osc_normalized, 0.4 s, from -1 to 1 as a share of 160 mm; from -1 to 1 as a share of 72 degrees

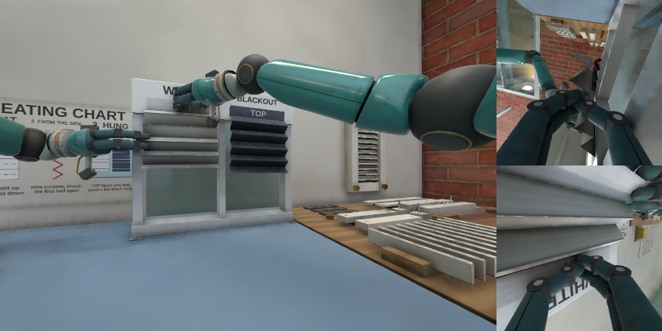R 689 175 1149, 58 81 -6, -81 58 1, 0, tips 0 -1 142, 12 6 146, -12 5 146. L 633 247 1041, 15 -99 4, 98 14 -12, 0, tips 0 0 143, 12 -5 145, -12 -4 146. Base. Head 0 0. Camera 183 -1 984, 100 0 0, 0 -100 0

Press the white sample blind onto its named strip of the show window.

[0.043, 0.017, 0.000, 0.000, 0.000, 0.000, 1.00, 0.000, 0.049, -0.018, 0.000, -0.035, -0.012, 0.000, -0.035, -0.017, 0.000, 0.000, 0.000, 0.000, 0.000, 0.000, 0.99, 0.000, 0.000, 0.000, 0.000, 0.000, 0.000, 0.000, 0.000, 0.000, 0.001, -0.001, -0.001, 0.000, 0.000]
